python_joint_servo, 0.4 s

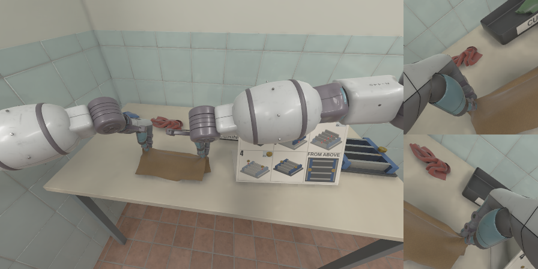R joints 121 26 -108 116 51 -79 102, 662 48 114, -1 0 -100, 100 -6 -1, 0, tips 20 48 154, 35 56 153, 6 62 154. L joints 92 68 -74 121 50 -67 56, 676 286 114, -1 0 -100, -100 5 1, 0, tips 20 -47 154, 27 -64 155, 6 -62 155. Torso joints 460. Base. Head 6 40. Camera 211 8 588, 76 7 -64, 10 -100 0
right.servo_j([2.118, 0.451, -1.884, 2.029, 0.895, -1.381, 1.784])
right.gripper.move(0.000)
right.move_thumb(0.020, 0.048, 0.154)
right.move_index(0.035, 0.056, 0.153)
right.move_middle(0.006, 0.062, 0.154)
left.servo_j([1.605, 1.184, -1.297, 2.116, 0.878, -1.162, 0.972])
left.gripper.move(0.000)
left.move_thumb(0.020, -0.047, 0.154)
left.move_index(0.027, -0.064, 0.155)
left.move_middle(0.006, -0.062, 0.155)
torso.move(0.460)
base.move(0.000, 0.000, 0.000)
head.move(0.098, 0.699)

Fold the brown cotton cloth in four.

right.servo_j([2.088, 0.440, -1.913, 1.945, 0.861, -1.315, 1.755])
right.move_thumb(0.024, 0.080, 0.142)
right.move_index(0.028, 0.045, 0.147)
right.move_middle(0.007, 0.055, 0.150)
left.servo_j([1.601, 1.130, -1.335, 2.025, 0.847, -1.113, 0.962])
left.move_thumb(0.025, -0.078, 0.142)
left.move_index(0.029, -0.043, 0.147)
left.move_middle(0.007, -0.053, 0.150)
